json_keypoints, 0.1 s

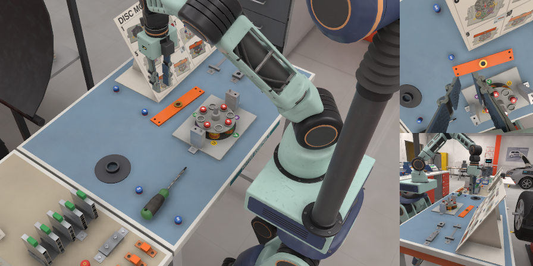R 509 -38 141, -1 -1 -100, -18 -98 1, 30. Base. Camera -149 731 1039, 37 -55 -75, -82 -57 1
{"arm": {"points": [510.3, -37.0, 260.5, 513.6, -13.3, 140.3, 504.8, -62.1, 140.7]}, "base": [0.0, 0.0, 0.000]}

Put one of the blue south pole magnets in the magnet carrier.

{"arm": {"points": [549.9, -13.5, 224.5, 558.5, 9.6, 104.5, 540.6, -36.6, 104.6]}, "base": [-0.1, -0.2, 0.000]}
